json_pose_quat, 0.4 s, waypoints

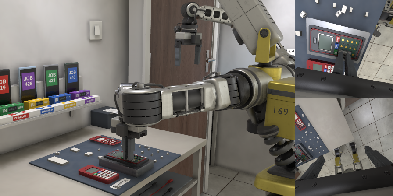R 401 -44 332, 0 0 -100, 0 -100 0, 110. L 297 357 59, 0 0 -100, -97 -23 0, 7. Base. Camera -486 1020 466, 71 -67 -20, -68 -73 2
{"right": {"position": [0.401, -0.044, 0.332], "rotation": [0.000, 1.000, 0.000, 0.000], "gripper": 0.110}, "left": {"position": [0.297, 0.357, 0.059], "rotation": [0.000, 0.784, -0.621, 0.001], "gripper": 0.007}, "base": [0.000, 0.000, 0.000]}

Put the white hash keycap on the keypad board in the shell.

{"left": {"position": [0.297, 0.357, 0.061], "gripper": 0.011}}
